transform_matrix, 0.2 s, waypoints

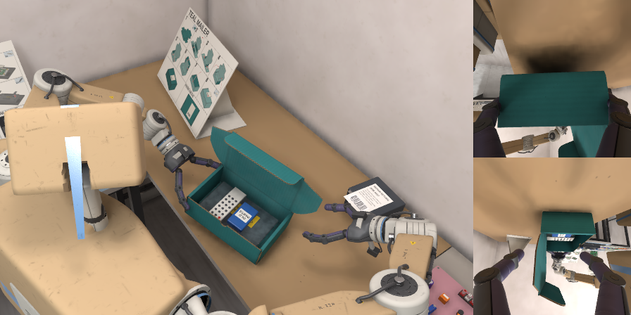R 498 -187 138, -7 88 -47, -100 -8 0, 92, tips 0 -54 146, 0 54 147. L 423 127 82, 6 -82 -57, 100 8 -1, 126, tips 0 86 138, 0 -82 140. Base. Camera -194 -481 1019, 56 46 -68, 65 -76 3
right matrix: 0.037 -0.997 -0.072 0.498 -0.474 -0.081 0.877 -0.187 -0.880 0.002 -0.475 0.138; gripper: 0.092; thumb: 0.000 -0.054 0.146; index: 0.000 0.054 0.147
left matrix: -0.049 0.997 0.061 0.423 0.564 0.078 -0.822 0.127 -0.824 -0.006 -0.566 0.082; gripper: 0.126; thumb: 0.000 0.086 0.138; index: 0.000 -0.082 0.140
base: 0.000 0.000 0.000

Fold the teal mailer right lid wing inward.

right matrix: 0.037 -0.997 -0.073 0.498 -0.473 -0.081 0.877 -0.187 -0.880 0.002 -0.475 0.138
left matrix: -0.038 0.996 0.079 0.427 0.506 0.087 -0.858 0.122 -0.861 0.008 -0.508 0.069; thumb: 0.000 0.061 0.147; index: 0.000 -0.037 0.150
